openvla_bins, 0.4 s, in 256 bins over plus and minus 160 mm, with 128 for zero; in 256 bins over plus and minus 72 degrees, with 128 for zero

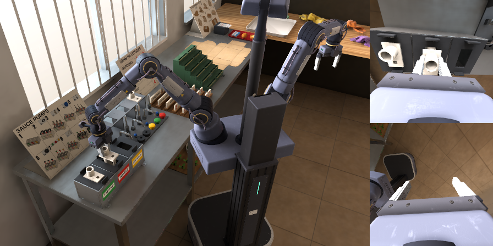R 771 -312 1782, 0 79 62, 95 -19 24, 110. L -376 134 1533, 5 76 65, 46 -60 66, 33. Base. Camera 1232, 0 -79 -62

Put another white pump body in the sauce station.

128 128 128 128 128 128 255 128 141 138 128 128 128 52 128 128 128
